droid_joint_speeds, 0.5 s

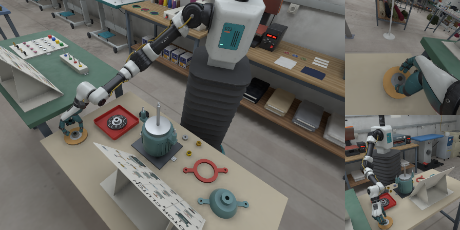R joints 12 44 57 30 -38 51, 450 -655 42, 28 17 -95, 50 -86 0, 44, tips 15 17 125, 24 76 126, 6 76 125, -10 40 66, -21 39 59. Torso joints 374. Base. Camera 897 -103 770, -69 -10 -71, -22 97 8

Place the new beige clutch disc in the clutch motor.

[0.04, -0.04, -0.09, 0.00, 0.05, -0.05, 0.62, 0.000, 0.014, 0.000, 0.000, -0.014, 0.000, 0.000, -0.013, 0.000, 0.000, 0.000, 0.000, 0.000, 0.000, 0.000, 0.000, 0.000, 0.000, 0.000]
